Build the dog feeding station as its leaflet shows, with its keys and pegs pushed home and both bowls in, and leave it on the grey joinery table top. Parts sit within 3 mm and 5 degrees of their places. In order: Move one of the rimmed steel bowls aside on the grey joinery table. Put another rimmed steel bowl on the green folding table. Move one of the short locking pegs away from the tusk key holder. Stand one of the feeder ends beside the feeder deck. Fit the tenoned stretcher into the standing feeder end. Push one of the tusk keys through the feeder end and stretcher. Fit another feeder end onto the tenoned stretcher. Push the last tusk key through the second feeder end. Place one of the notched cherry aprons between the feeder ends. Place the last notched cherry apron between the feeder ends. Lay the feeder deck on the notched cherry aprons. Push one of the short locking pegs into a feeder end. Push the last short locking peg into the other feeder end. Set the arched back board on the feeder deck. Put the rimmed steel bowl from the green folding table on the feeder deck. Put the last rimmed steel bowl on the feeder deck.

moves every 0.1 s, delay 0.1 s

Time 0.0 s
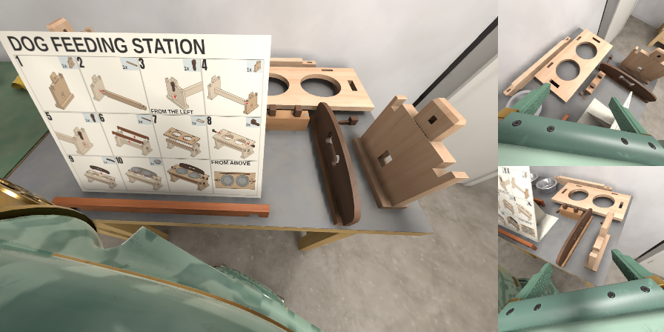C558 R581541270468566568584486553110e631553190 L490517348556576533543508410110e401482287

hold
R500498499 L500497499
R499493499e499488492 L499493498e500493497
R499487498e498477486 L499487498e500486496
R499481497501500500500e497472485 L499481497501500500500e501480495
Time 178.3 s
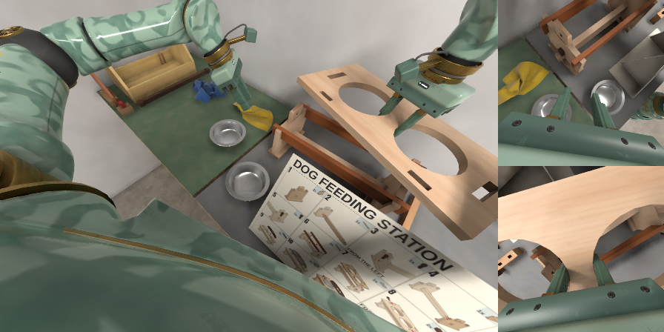C558 R587577326495600500455498589040e616531259 L504582357547588494489498401038e413539329

R489516522502484497500
R491524518501486497500
R493531512501488498500
R496528506501492499500
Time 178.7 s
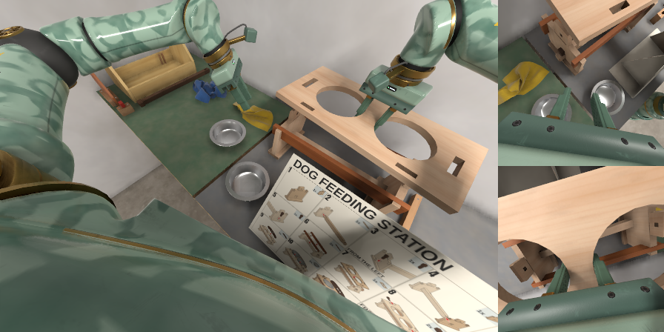C558 R583585336499600501434499575040e607533267 L504582357547588494489498401038e413539329

R499521501500496499500e497517502
R500511499e499512500
R500504498500499500500e501505499
R500500499e501500499
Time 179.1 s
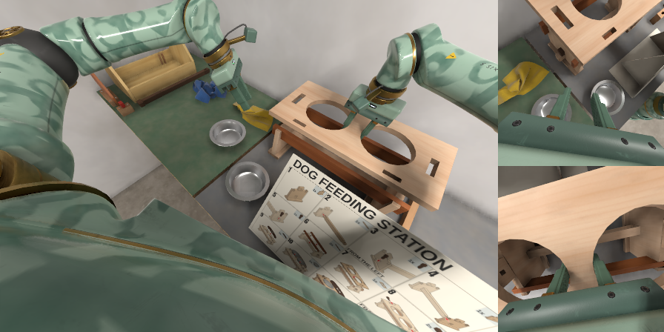C558 R581596338500600501427499569040e605540269 L504582357547588494489498401038e412539329

Re501499499
hold
hold
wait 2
R500496498
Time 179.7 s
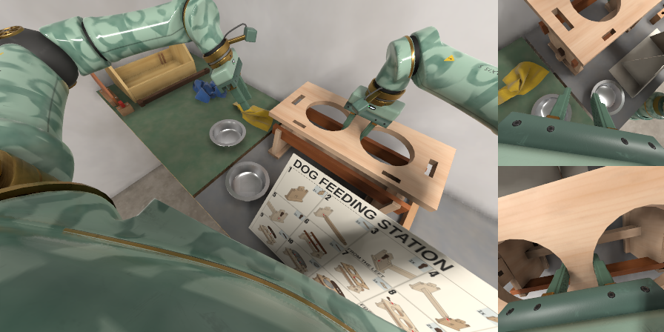C558 R582596338500600501427499568040e605541269 L504582357547588494489498401038e413539329

hold
hold
hold
R500500500
R500504501500501500500
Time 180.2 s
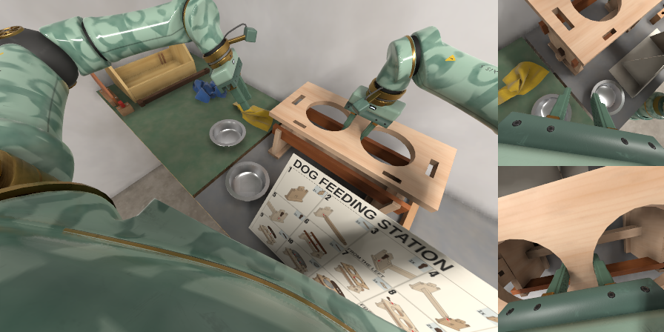C558 R582596338500600501427499568040e606541269 L504582357547588493489498401038e413539329

R500507501
R501508501500501499500
R501508500
R499509499
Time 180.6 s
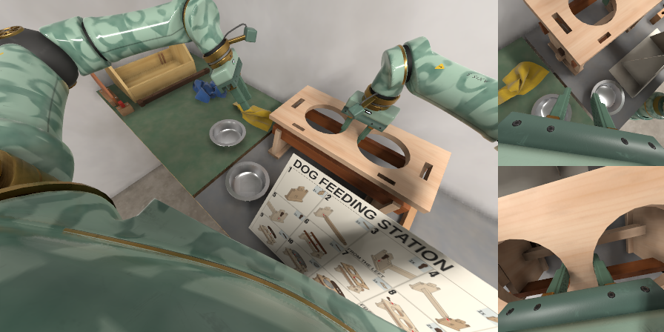C558 R582601339501600501428500569040e605543269 L504582357547588493489498401038e413539329

R499512499
R499513499
R499512499
R499511499
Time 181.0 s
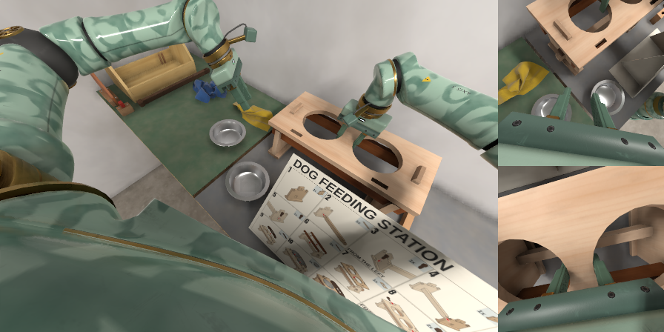C558 R582608339501600501428500569040e604546269 L504582357547588493489498401038e413539329

R499507499
R500503499
R500500499
hold
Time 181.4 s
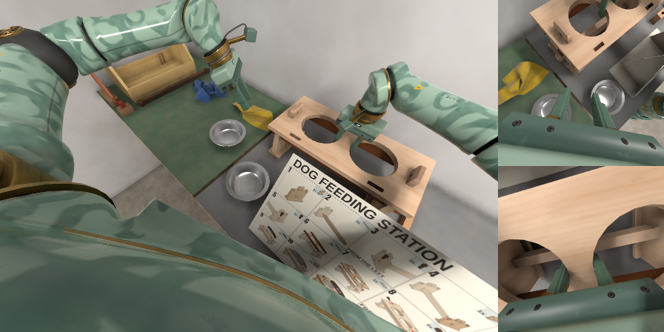C558 R582611339501600501428500569040e603549270 L504582357547588494489498401038e413539329

R499499499
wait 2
R499498499
R499500499500500500522
hold
R500499499
hold
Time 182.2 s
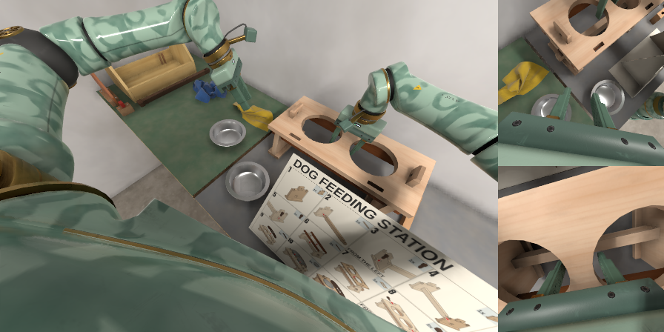C558 R582611339501600501427500569062e603549270 L504582357547588494489498401038e413539329

hold
hold
hold
R500492499
R500484499
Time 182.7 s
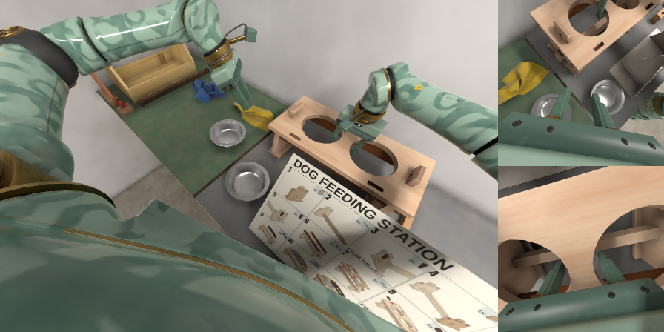C558 R582611339501600501428500569062e604549270 L504582357547588494489498401038e413539329

R500475500
R500469500
R499464499
R499463499
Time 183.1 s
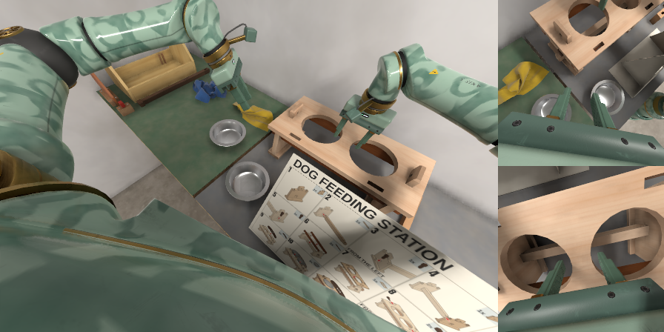C558 R582601339501600501428500569062e605543270 L504582357547588494489498401038e413539329

R500470499
R500478500
R500486500
R500492500
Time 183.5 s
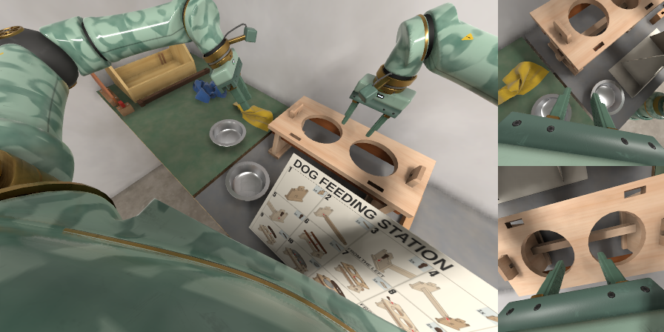C558 R582588338501600501428500569062e605534270 L504582357547588494489498401038e413539329

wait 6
R500500500
hold
hold
hold
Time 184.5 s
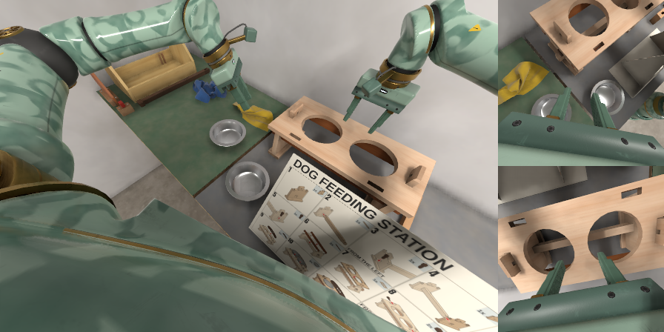C558 R582586339501600501428500569062e604533270 L504582357547588494489498401038e413539329

B500498496
B499494483
B498488466
B497482451
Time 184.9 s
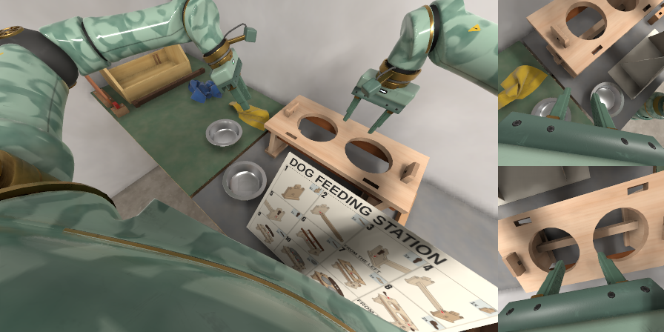C558 R582586339501600500428501569062e604533271 L504582357547588493489498401038e411539327

B495478440
B495477436
B495478438
B496482447
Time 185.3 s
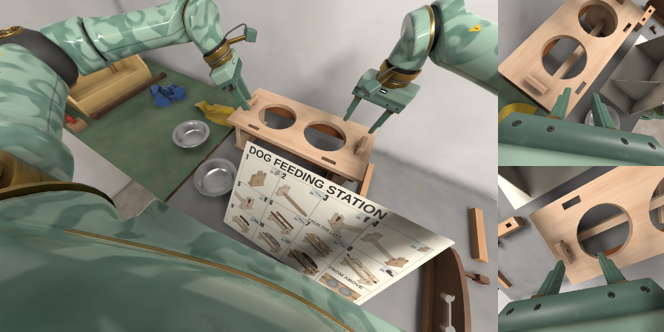C558 R582586339501600501428500569062e602533273 L503582357547588493489498401038e409539327

B497486460
B499492478
hold
hold
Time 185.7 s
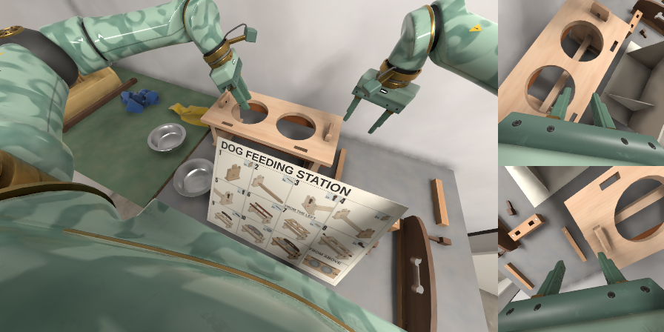C558 R582586339500600501428500569062e604533270 L503582357547588494489499401038e412539329

hold
hold
hold
R510504490500504501500
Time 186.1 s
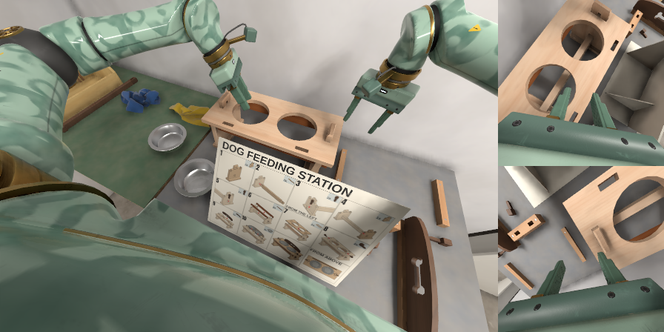C558 R582586339501600501428500569062e604533270 L504582357547588494489498401038e412539329

R521510480500509502500
R530513473499512503500
R535515469499514503497
R535516469499514504500
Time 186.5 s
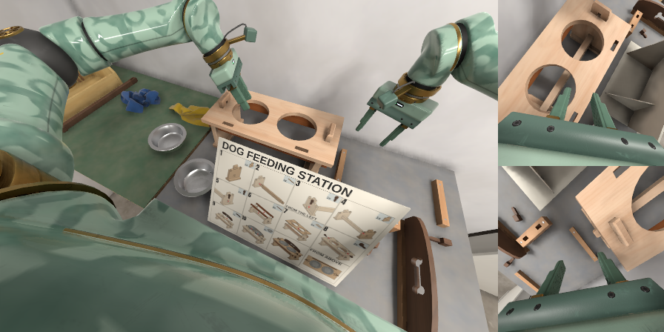C558 R592591330498600500438498579062e613536262 L504582357547588494489498401038e412539329

R535516469499514504500
R535516469499515503500
R534515468499515503500
R535516468499515504500
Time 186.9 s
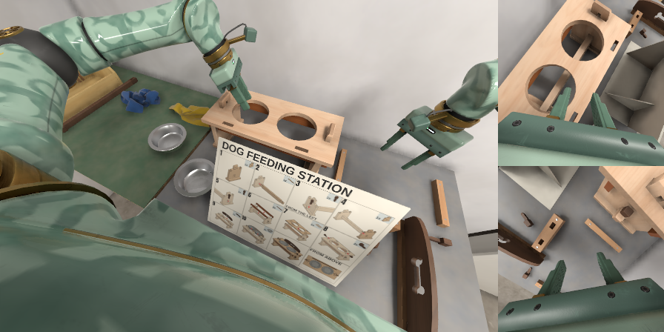C558 R608598316493600501458496590059e625541247 L504582357547588493489498401038e413539329

R535516469499515504500e514514466
R536516469499515504500
R535516469499515503497
R535515470499515503500
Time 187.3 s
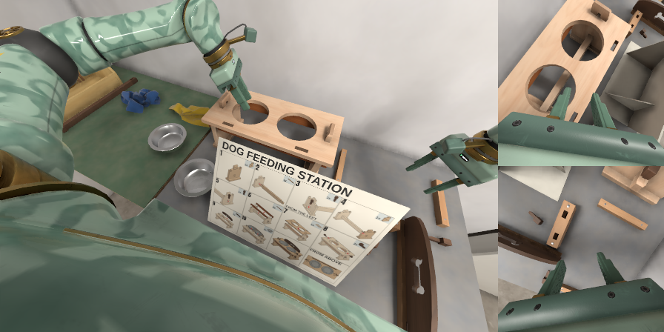C558 R623606302487599502480495598058e632547231 L504582357547588494489498401038e413539329

R535515469499515504500
R535516469499515504500
R535516470499515503500
R536516470499515503500
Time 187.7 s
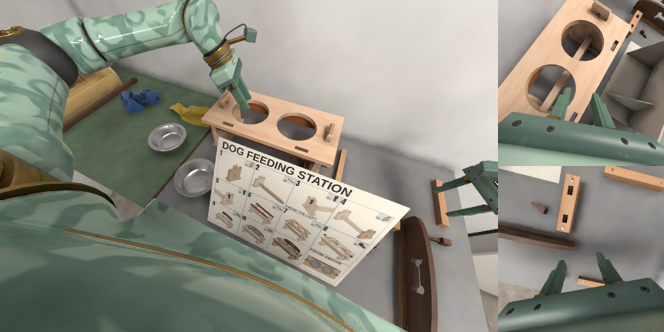C558 R639613289482598504503496600056e635549217 L504582357547588494489498401038e413539329

R535515470499514503500
R535515469499514503500
R534516470499514503500
R528519475500512502500
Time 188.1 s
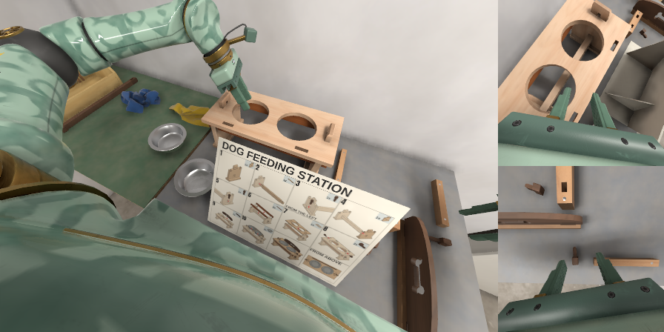C558 R655620275478597507525498597056e635551209 L504582357547588494489498401038e413539329

R520520482500509501500
R510517491500505501500
R501513497
R498507500
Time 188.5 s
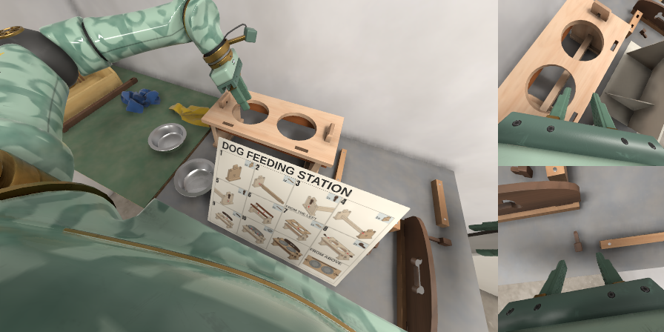C558 R662628268476597510536499593056e635553207 L504582357547588494489498401038e413539329

R498504500
hold
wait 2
R500499500
hold
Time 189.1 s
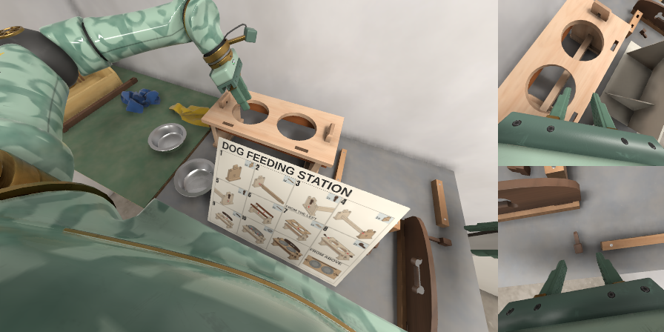C558 R661630269476597510536499593056e634554207 L504582357547588494489498401038e413539329

R500499501
hold
hold
hold
R496508499499500500500
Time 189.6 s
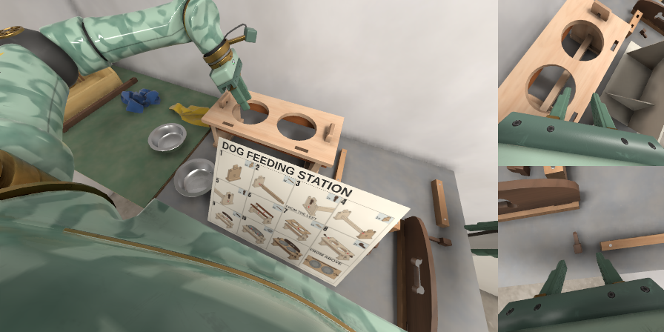C558 R661630269476597510536499593056e634554207 L504582357547588494489498401038e413539329

R493517499
R493522499
R494522499500500501500
R494520500
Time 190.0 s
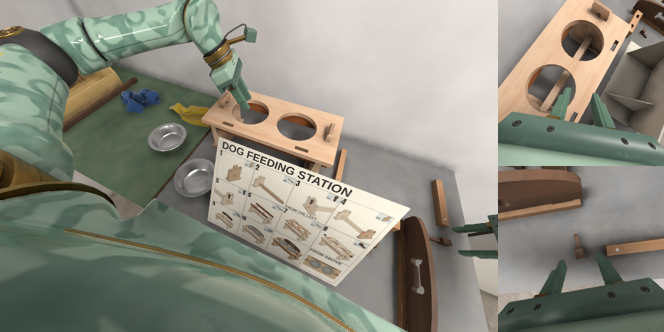C558 R659637269476597509536500593056e634557208 L504582357547588494489498401038e413539329

R495516501
R497511501
R498506501
R499503500
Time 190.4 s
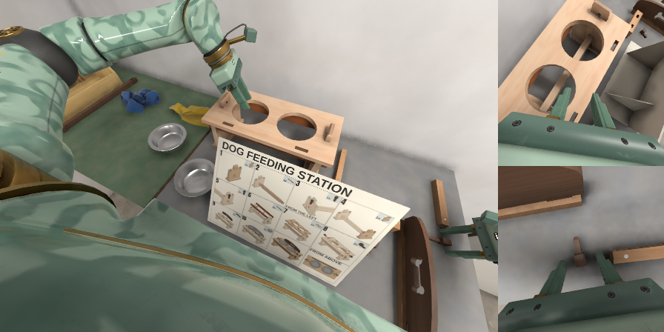C558 R657644269475597509536500593056e633561210 L504582357547588494489498401038e413539329

hold
hold
R500499499500500500460
R500499499500500500460
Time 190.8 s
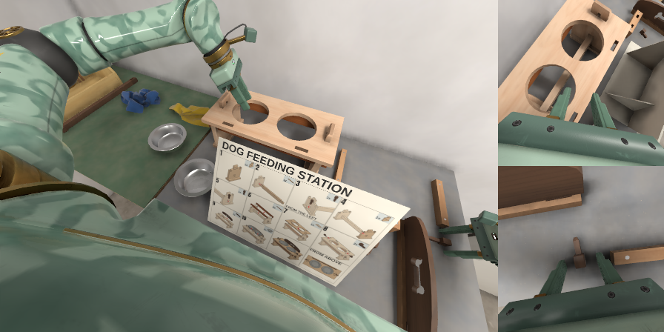C558 R657644269475597509536500593055e633561210 L504582357547588494489498401038e413539329

R499500500500500500460
R499500500
R500499500
R500495500
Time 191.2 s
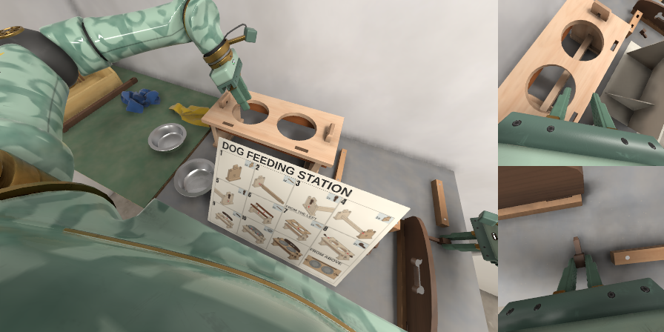C558 R657644269475597509536500593017e633561210 L504582357547588494489498401038e413539329

R500491500
R500486499
R500483499
R500483499
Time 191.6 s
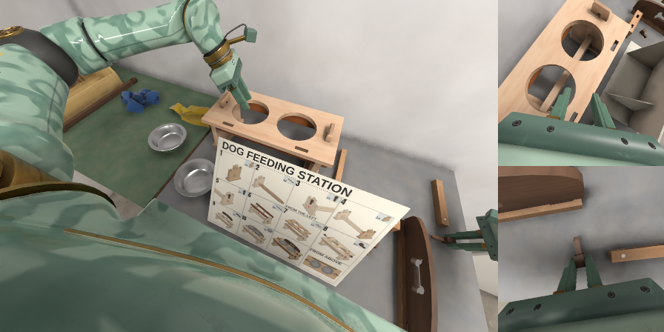C558 R657639269476597509536500593017e633558208 L504582357547588494489498401038e413539329

R499486500
R499490500
R500494500
hold
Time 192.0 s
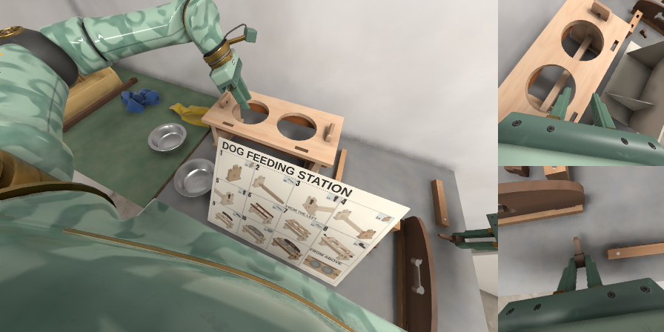C558 R657634269476597509536500593017e634556207 L504582357547588494489498401038e413539329

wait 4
R499500499
hold
hold
hold
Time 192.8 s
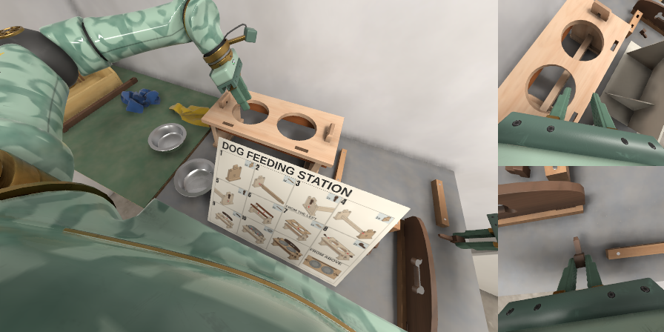C558 R657634269475597509536500593017e634556207 L504582357547588494489498401038e413539329

R492490510
R484480521
R479473529
R476470532500501500500
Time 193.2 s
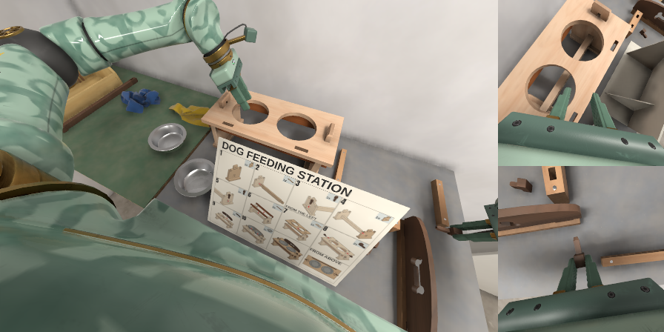C558 R652629275476597509536500593017e634555208 L504582357547588494489498401038e413539329

R474469534
R473471534500501500500
R472472534
R471473535
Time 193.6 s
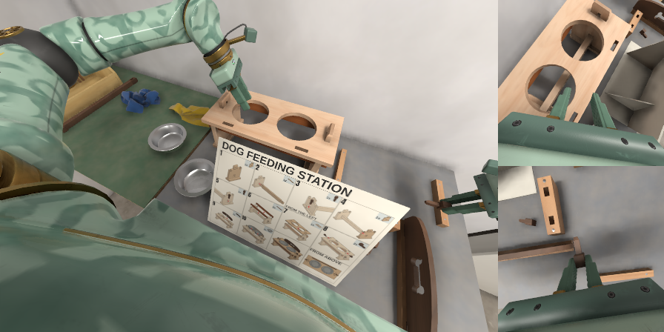C558 R641616291476597509538500593017e634552215 L504582357547588494489498401038e413539329

R470474535500501500500
R468475535
R467477535500501500500
R466479534
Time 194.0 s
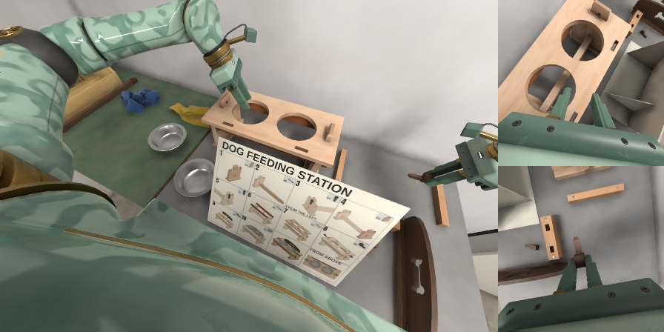C558 R627605306476597509539501592017e632550228 L504582357547588494489498401038e413539329

R464480533500501500500
R462482532
R460485531501501500500
R458488530501501500500
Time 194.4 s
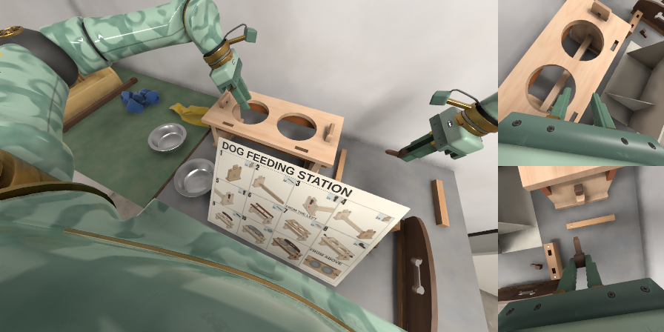C558 R611596321476597509540501592017e627547242 L504582357547588494489498401038e413539329

R457492528
R455497527500501500500
R458503523500502500500
R465507518
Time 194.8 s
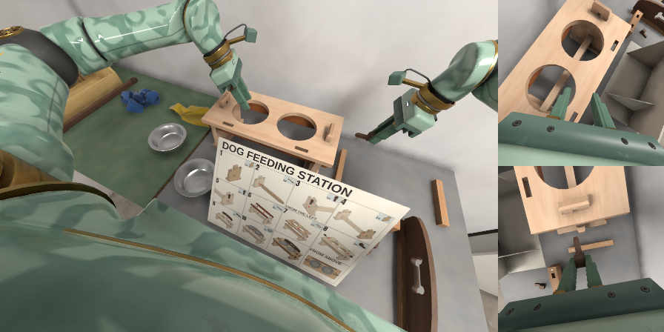C558 R592594334477597510542501591017e619546256 L504582357547588494489498401038e413539329

R480511510
R493512503
R499508499
R501504499
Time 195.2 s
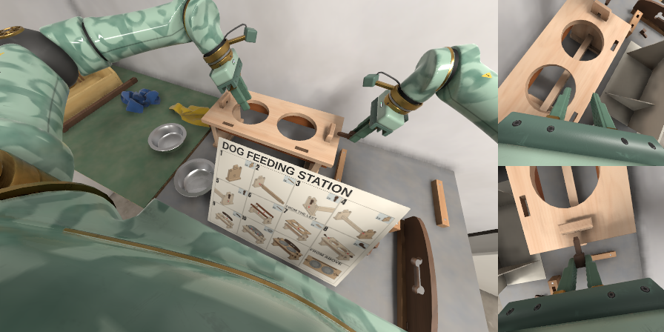C558 R584599338477597510542501591017e613548262 L504582357547588494489498401038e413539329

hold
hold
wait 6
R499501500
R498503501501501500500
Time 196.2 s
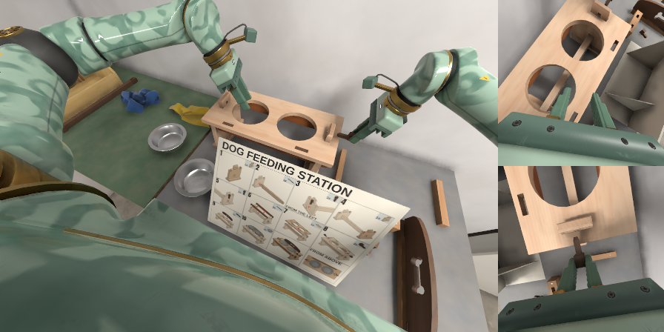C558 R585600338477597510542500591017e613549262 L504582357547588494489498401038e413539329

R498504502
R498504502
R498503502
R499502501
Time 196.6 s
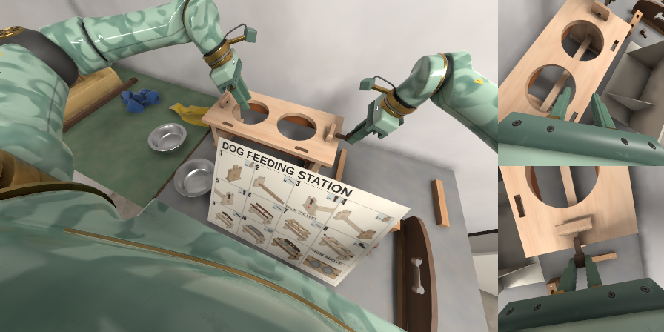C558 R584601339477597511543500590017e612550262 L504582357547588494489498401038e413539329

hold
hold
hold
R498500500500500501500
R497501501
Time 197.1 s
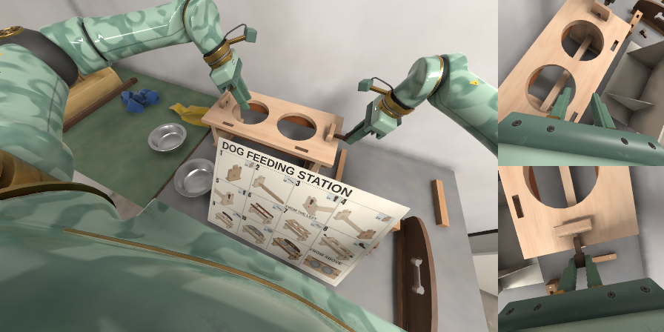C558 R584602339477597511543500590017e612551262 L504582357547588494489498401038e413539329

R496501502
R495501502
R494501502
R494500502
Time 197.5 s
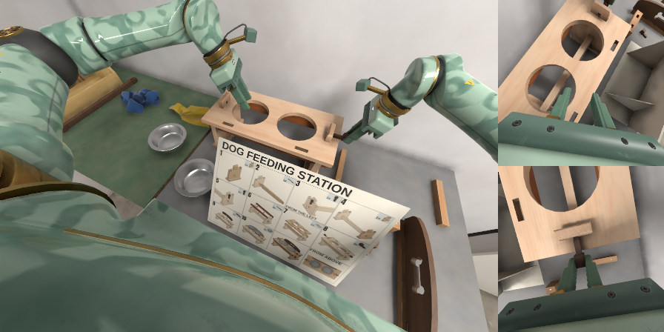C558 R582603340476596511543500590017e611551263 L504582357547588494489498401038e413539329

R495499502
R495499502
R496500501
R498500500
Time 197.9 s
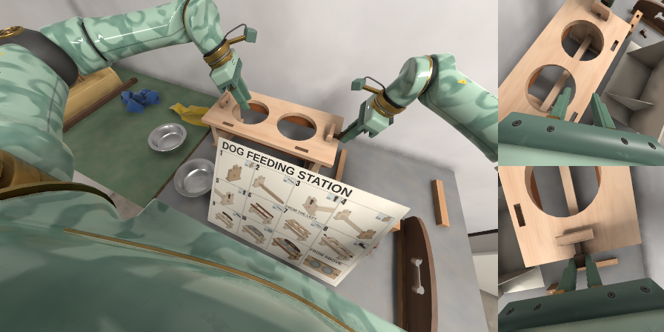C558 R580603341476596511543500590017e609551264 L504582357547588494489498401038e413539329

hold
hold
R497499501
R495499502
R494500502
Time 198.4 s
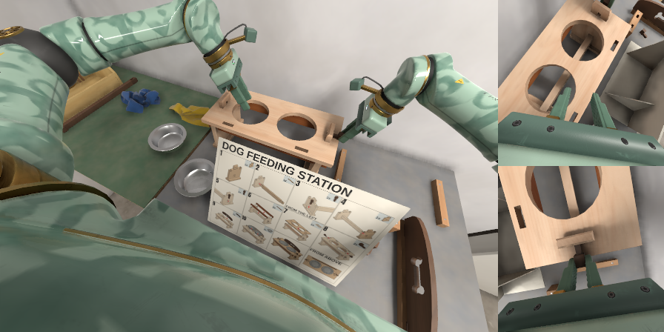C558 R579603341476596511543500590017e609551265 L504582357547588494489498401038e413539329

R494500502
R493499502
R493499502
R495500502
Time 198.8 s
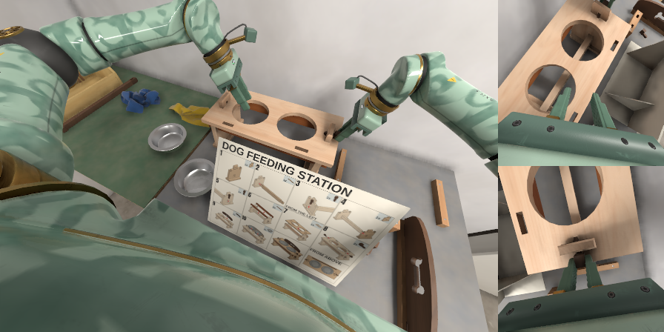C558 R576603343476596511543500590017e607551267 L504582357547588494489498401038e413539329

hold
R498500501
hold
hold
R498500500500500500523
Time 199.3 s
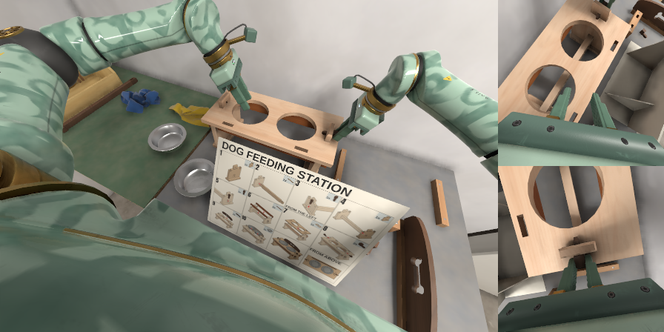C558 R575603343476596511543500590017e606551267 L504582357547588494489499401038e413539329

hold
hold
R500499500
hold
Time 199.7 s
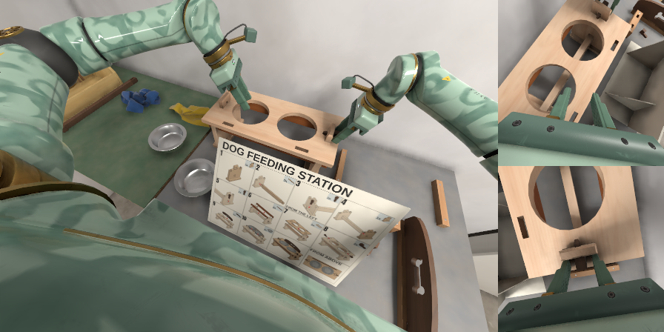C558 R575603343476596511543500590040e606551267 L504582357547588493489498401038e413539329

hold
hold
R502492499
R504483497
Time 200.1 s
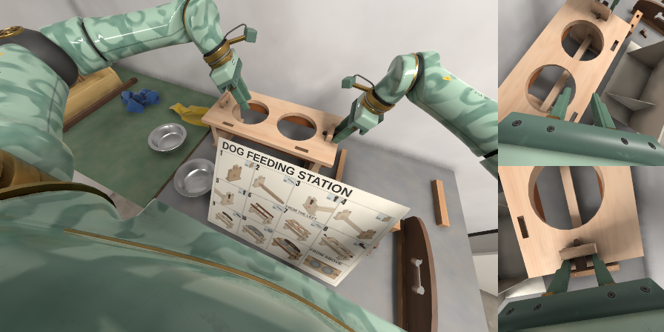C558 R575602343476596511543500590040e606551267 L504582357547588494489498401038e413539329

R507474496
R509470493500502500500
R511478487499508500500
R513491482497515500500
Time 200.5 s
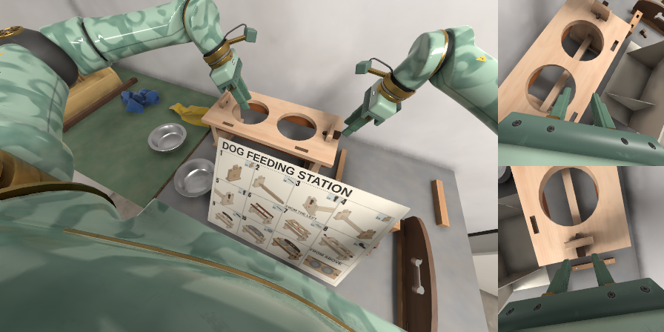C558 R578591341477596512546500589040e609545265 L504582357547588494489498401038e413539329

R513502480497518500500e517508483
R512508480497517499500e515512482
R511510479497517499500
R510509479496518500500
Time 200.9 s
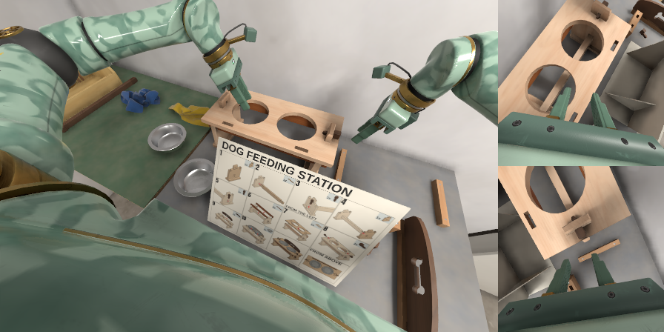C558 R584593332481597514567503574040e617547258 L504582357547588493489498401038e413539329

R510510478496518500500
R510510478497518499500
R510511478497517499500
R510511477497517499500
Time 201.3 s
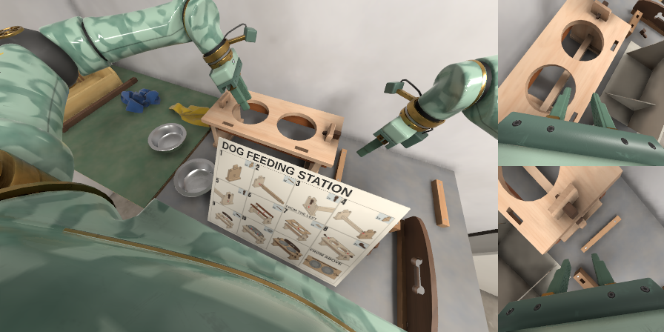C558 R589598322486598514587506550040e623552247 L504582357547588493489498401038e413539329

R509512477496518500500
R509512476496518500503
R509512476497518499500
R508511476497517499500
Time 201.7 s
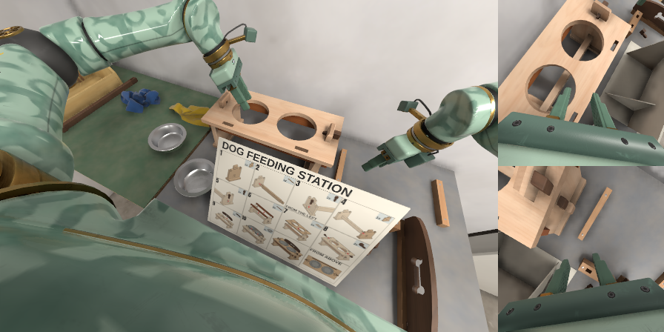C558 R592603313489599513596507527043e627554241 L504582357547588493489498401038e413539329

R507511475497517500500
R507511475497518500506
R507512474496518499500
R507512475496517499503
